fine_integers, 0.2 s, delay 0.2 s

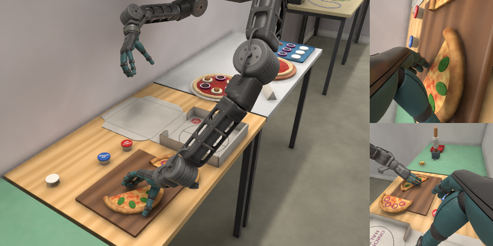R 282 -123 276, -20 54 -82, 93 36 2, 96, tips 15 -12 123, 21 106 124, 4 106 125, -13 107 122. L 539 240 26, 57 -13 -81, 20 98 -2, 96, tips 15 19 119, 21 -114 120, 4 -113 121, -13 -114 118. Base. Camera 870 926 811, -50 -66 -55, -80 60 0
28209,-12304,27555,-14630,-21512,-4834,9600,1494,-1203,12306,2111,10566,12424,395,10634,12532,-1255,10670,12162,53943,24014,2630,2417,25081,-1025,9600,1503,1908,11858,2097,-11352,11988,397,-11342,12110,-1253,-11385,11784,0,0,0

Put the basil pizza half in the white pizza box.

28217,-12305,27557,-14628,-21509,-4840,9600,1492,-1201,12307,2112,10562,12425,393,10631,12533,-1256,10666,12164,53979,24020,2236,2416,25081,-1000,9600,1507,1927,11848,2148,-11163,12038,396,-11323,12115,-1266,-11467,11712,-4,-2,-1
